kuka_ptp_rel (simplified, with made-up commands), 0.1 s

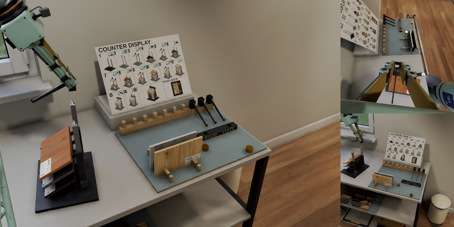R joints 11 17 106 -34 60 108, 645 -282 365, -7 -48 -88, -98 19 -2, 22. Torso joints 43. Base. Camera -311 -94 809, 73 -44 -53, -50 -86 2

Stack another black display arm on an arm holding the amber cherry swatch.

PTP_REL {A1 -0.35, A2 0.33, A3 0.38, A4 -0.30, A5 0.00, A6 1.12}
GRIP(9.6)
